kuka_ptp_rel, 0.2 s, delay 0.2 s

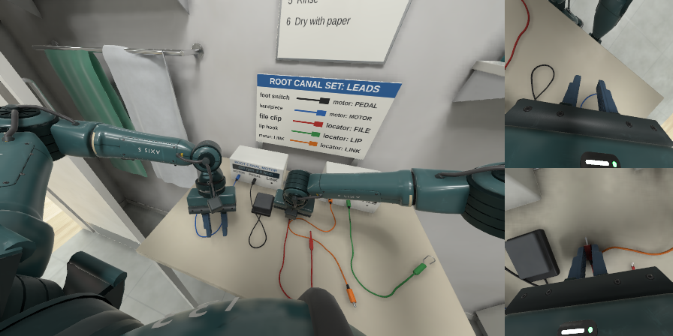R joints 90 7 -114 88 -109 65 -91, 489 20 865, 31 0 -95, -1 -100 0, 13. L joints 100 57 -112 124 -74 77 85, 309 198 941, -28 -13 -95, -41 91 0, 30. Torso joints 414. Base. Camera 110 29 1353, 74 26 -63, 33 -94 0

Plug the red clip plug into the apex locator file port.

R: PTP_REL {A1 1.68, A2 0.52, A3 1.09, A4 1.17, A5 1.42, A6 1.29, A7 -0.40}
R: GRIP(0.5)
L: PTP_REL {A1 0.04, A2 0.07, A3 0.00, A4 0.13, A5 -0.04, A6 -0.01, A7 0.07}
